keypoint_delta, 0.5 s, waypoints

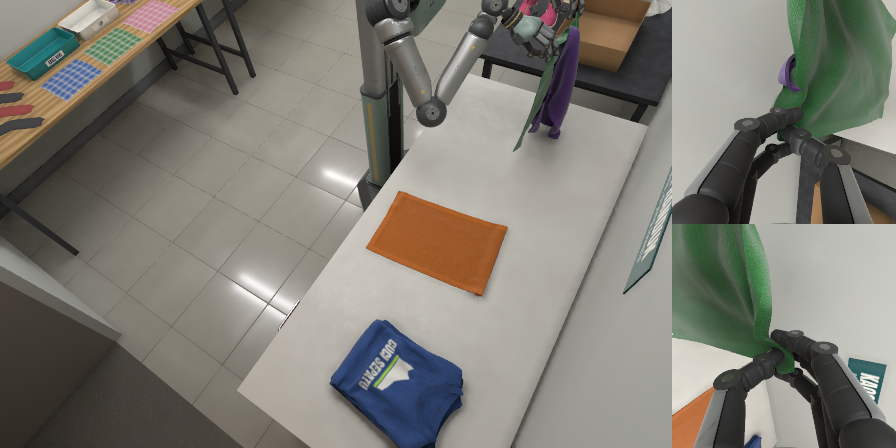R 534 950 1158, 73 56 -38, 46 -82 -33, 0, tips 0 -9 143, 23 -5 144, 0 9 149, -23 -7 141. L 661 957 1355, 48 61 -63, -50 78 37, 0, tips 0 5 143, 23 11 141, 0 -12 149, -23 7 141. Base. Camera 2266, -12 84 53, 99 14 0

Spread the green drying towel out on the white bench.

R500500500502496498498503501t500518489i500493496m500481492r500499500 L500500500t500483490i500501500m500522491r500500500 B500500500
